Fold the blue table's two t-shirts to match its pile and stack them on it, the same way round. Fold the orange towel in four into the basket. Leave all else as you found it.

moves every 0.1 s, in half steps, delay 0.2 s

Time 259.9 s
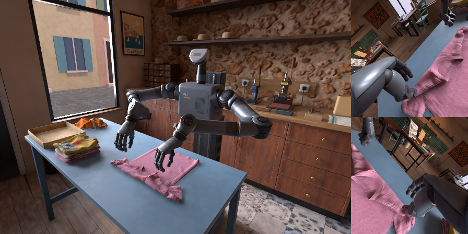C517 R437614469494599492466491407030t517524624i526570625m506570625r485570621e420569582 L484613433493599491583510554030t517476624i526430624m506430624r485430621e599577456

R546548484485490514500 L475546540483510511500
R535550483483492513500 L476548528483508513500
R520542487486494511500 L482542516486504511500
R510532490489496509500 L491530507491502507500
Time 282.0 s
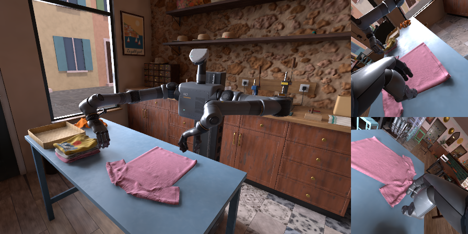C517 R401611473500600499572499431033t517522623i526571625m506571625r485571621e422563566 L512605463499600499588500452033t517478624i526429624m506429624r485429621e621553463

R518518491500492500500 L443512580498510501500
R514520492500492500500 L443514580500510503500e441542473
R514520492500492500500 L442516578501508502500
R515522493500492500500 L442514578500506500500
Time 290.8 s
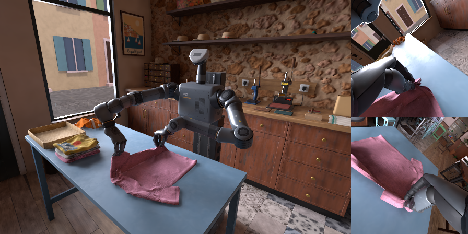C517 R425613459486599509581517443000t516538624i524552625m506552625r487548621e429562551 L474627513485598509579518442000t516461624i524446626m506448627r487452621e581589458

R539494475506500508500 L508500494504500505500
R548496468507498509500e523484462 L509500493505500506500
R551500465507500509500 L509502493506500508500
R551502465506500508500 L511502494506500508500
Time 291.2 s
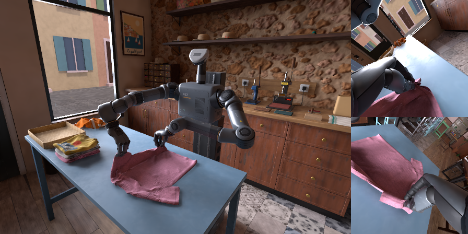C517 R432612454481597513580523445000t516538624i524552625m506552625r487548621e432560546 L475627513482598512579522442000t516461624i524446626m506448627r487452621e585589458

R550510466503500508500 L512502493505500506500
R548518468503500508500 L509500493503500508500
R547524469505500506500 L509502493505500509500
R545530470505500506500 L512506493506500508500
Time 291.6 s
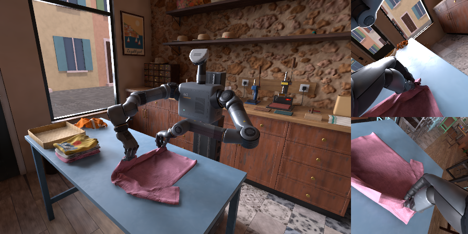C517 R444615446474595517578531446000t516538624i524552625m506552625r487548621e439560537 L477627511475596516577530443000t516461624i524446626m506448627r487452621e591588459

R541536471503500508500 L513508490505500506500
R536540475503500508500 L513510490505500506500
R531546478505500506500 L514516492506500508500
R527550482503500508500 L514518492506500508500
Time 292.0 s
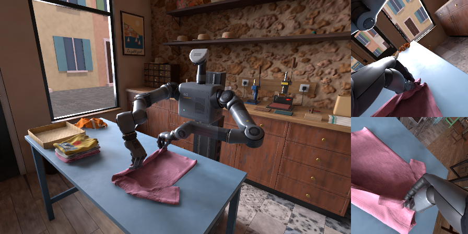C517 R453623440470593521576537447000t516538624i524552625m506552625r487548621e449562529 L480629509470593520575536445000t516460624i524446626m506448627r487452621e596587459

R519544488502500506500 L511516491504500505500
R512530493 L508510494502500503500
R505516496 L503506498
hold
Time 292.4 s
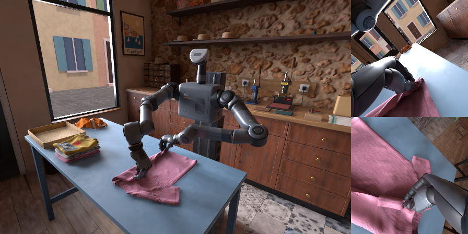C517 R456631437467592522575540448000t516538624i524552625m506552625r487548621e458565524 L482632507466591522574541446000t516460624i524446626m506448627r487452621e600586460

hold
hold
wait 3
Rt506536482i498479490m500489494 L502500499499500498500t506463481i498522489
R502500499498500497500t504525489i499488494m500496496r499506500 L503500498498500497500t504475488i499513493m500507494r499494501
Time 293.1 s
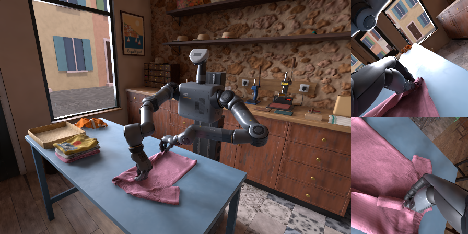C517 R456632437467592522575540447000t516538624i524552625m506552625r487548621e459565524 L482632508466591522574540446000t516460624i524446626m506448627r487452621e600586460

R505500496497500492500t502503497i501506499m500510499r499513501 L503498498495500494500t501498497i501494500m500492498r499487501
R505500496495500491500t501486500i502517500m500513499r498521500 L503498498494500492500t501516499i501485500m500486499r498479500
R505500496494500492500t501482500i502517500m500517500r499515500 L506498498494500492500t501520500i502483500m500482500
R505500496493500491500t500482501i501516500m500513501r499508499 L506498498495500491500t500519501i501487499m500486500r499490499
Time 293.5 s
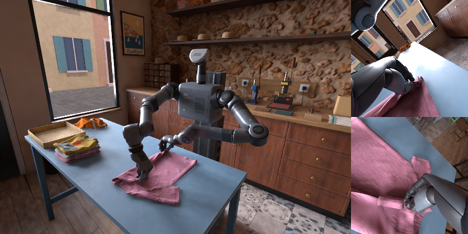C517 R457632436471594519577535446013t517533623i525562625m506562624r486564622e458566524 L483632507471594519576535444012t517466623i525437625m506438625r486436622e600586460

R505500496493500491500t500492500i501506499m500507500r499506500e486500508 L505498496493500491500t500508500i501495499m500493499r499495499
R505500496493500491500t500498500i500502500m500502500 L505498496493500491500m500499499r500497500
R505500496494500492500i500499500 L505498496494500492500
R506502498495500491500t500501500 L505498496494500492500
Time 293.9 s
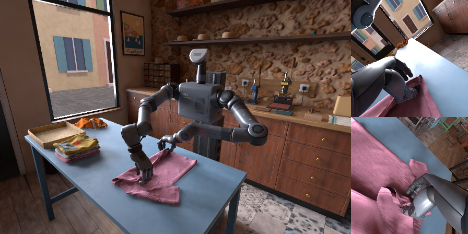C517 R458632435477596515579527445035t517521623i526572624m506572624r485571621e455566526 L484632506477596515578528443033t517478623i526428624m506428624r485429621e599585459

R505500496494500492500 L506498498494500492500
R503502498495500494500 L506500498496500495500
R511502494496500495500 L508500494496500495500
R520500487495500494500 L514500489498500494500
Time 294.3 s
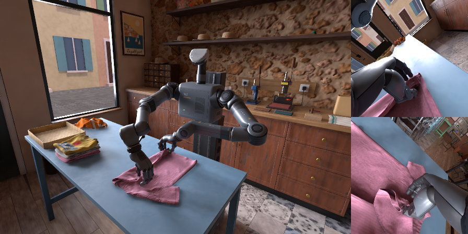C517 R460633435483598511580520444033t517522623i526571625m506572624r485572621e454568527 L486632505482598511579521442033t517479623i526428624m506429624r485428621e598584458

R525500483495500491500 L519498488498500494500
R523500484497500492500 L519498488495500494500
R523500484495500494500 L516500488495500494500
R522500486494500492500 L516500488496500495500
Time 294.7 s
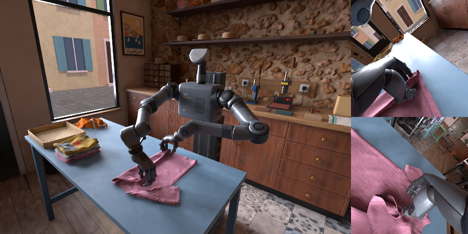C517 R465633431489599507581514444033t517522623i526571625m506572624r485572621e457568525 L490632502487599508580515442033t517479623i526428624m506429624r485428621e599581457

R523502484494500492500 L516500488496500495500
R522498486495500494500 L517498489496500495500
R517480489495500494500 L514482492496500495500
R508464494495500494500 L509466495
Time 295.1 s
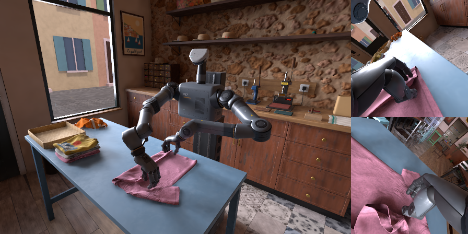C517 R470632427494600504582507443033t517522623i526571625m506572624r485572621e461569524 L493631499490599505580511442033t517479623i526428624m506429624r485428621e602578457

R503456498496500495500 L503460498498500497500
R504454499496500495500 L505460496
R505454496496500495500 L506458498498502497500
R506458498496500495500e485482504 L504462499e503538510
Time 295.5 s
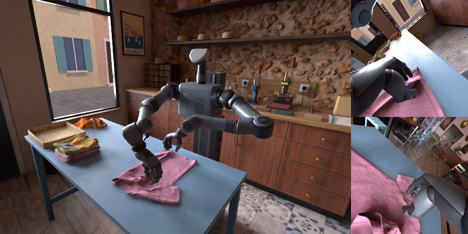C517 R471624427497600501582502443033t517522623i526571625m506572624r485572621e457567525 L494624499492600504581509441033t517479623i526428624m506429624r485428621e603572456

R504472499 L503476498500500497500e506562521
hold
hold
hold
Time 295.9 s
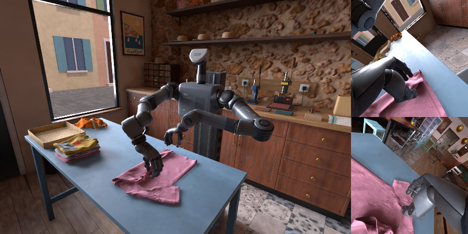C517 R472618426499600499582500443033t517522623i526571625m506572624r485572621e455564526 L495618498493600503580507441033t517479623i526428624m506429624r485428621e603579458

hold
R488500514501500502500 L510498490e513544523
R475500527504500505500 L524496479e523588553
R463502544505500506500 L539496465497500500500e527610578
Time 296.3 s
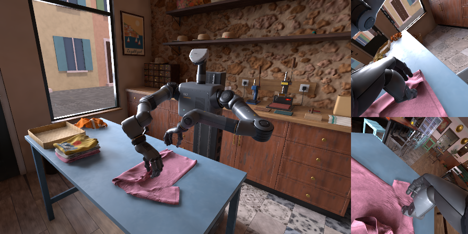C517 R471618427499600499582500443033t517522623i526571625m506572624r485572621e453565527 L496618497493600503580507441033t517479623i526428624m506429624r485428621e604582460

R456502554506500508500 L550494454e525600584
R451504561509500511500 L556494449498500497500e527562568
R451506561509500511500 L556494449e535516539
R454512561510500513500 L555494447498500497500e540490519
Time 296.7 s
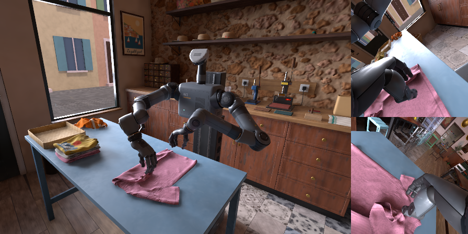C517 R462619438492600504582509443033t517522623i526571625m506572624r485572621e442566536 L506617488494600503581507441033t517479623i526428624m506429624r485428621e610602476

R459522557511500514500 L555494447
R468538547511500514500 L556494449
R479548534510500513500 L553494451499500496500
R495546514507500509500 L542494460
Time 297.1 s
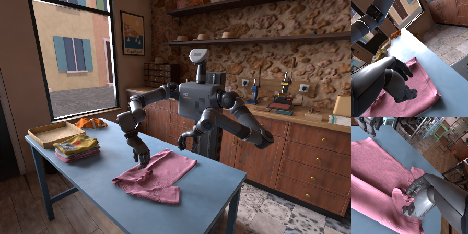C517 R452625452481597512580522444033t517522623i526571625m506572624r485572621e434566545 L520615475495600502581505441033t517479623i526428624m506429624r485428621e620599481

R511534494 L531496468499500498500
R522518486 L525498473
R523504484 L525500473499500498500
R528500481 L532500463
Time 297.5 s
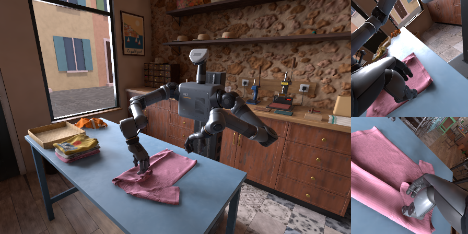C517 R454631452478597514579526445033t517522623i526571625m506572624r485572621e436569543 L526615469496600501581504441033t517479623i526428624m506429624r485428621e624597482

R536500475 L542500453499500498500
R542500473 L545500447498500497500
R542500473 L544500446
R539500472e530492470 L544500446499500496500
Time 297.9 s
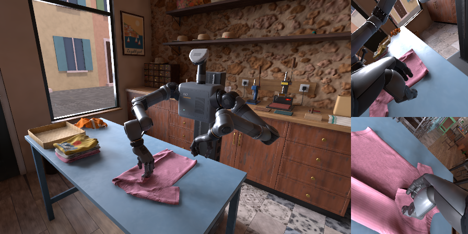C517 R461631446478597514579526445033t517522623i526571625m506572624r485572621e441569538 L535615459497600500581502441033t517479623i526428624m506429624r485428621e627595484

R538500473 L542498450
R531500478 L534498459499500498500
R526496488499500498500 L526500465
R527478499495500494500 L517500457
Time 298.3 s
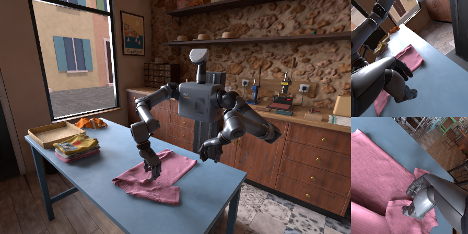C517 R469632441478597514579526445033t517522623i526571625m506572624r485572621e447568532 L544614448498600500581501441033t517479623i526428624m506429624r485428621e629592484

R533460510491500489500 L511498446
R535452516492500486500 L509498440
R533454517493498488500 L507500441
R523470510494498492500 L505500464
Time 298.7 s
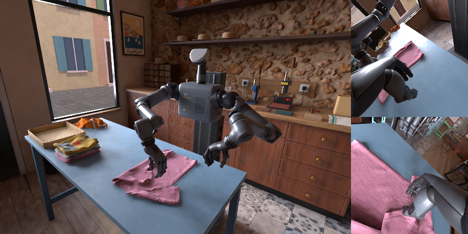C517 R477624442485598509581518444033t517522623i526571625m506572624r485572621e444568535 L547614437499600499581501441033t517479623i526428624m506429624r485428621e626591479

hold
hold
R498500501
R501500502 L499500498
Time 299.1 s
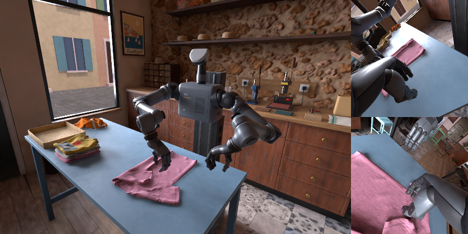C517 R480621443488599507582513444033t517522623i526571625m506572624r485572621e442568537 L548614432499600499581501441033t517479623i526428624m506429624r485428621e624590477

R510498513 L489500486
R522494526499500498500 L476500473
R539492541499500496500e475500527 L459500456
R552490551498500494500 L446500446
